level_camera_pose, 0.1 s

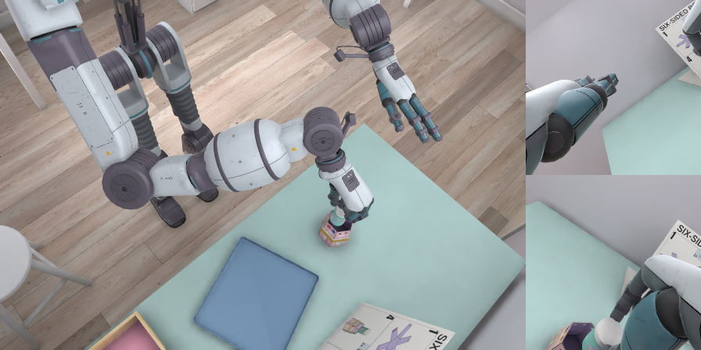R 251 952 418, -2 100 -1, 64 1 -77, 19, tips 22 32 153, 23 85 155, 9 56 79. L 392 906 652, 19 94 -27, -54 33 77, 35, tips 72 -128 92, 38 -177 119, 6 -190 126. Base. Camera 1932, 5 88 47, 100 -6 0
R563738355498600499564501423019t500500500i500500500m500500500 L598726413519594473446533577035t500500500i500500500m500500500 B500500500

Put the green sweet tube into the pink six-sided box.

R565738356499600500564500424003t501506499i501494499 L598726413519594472446534577035
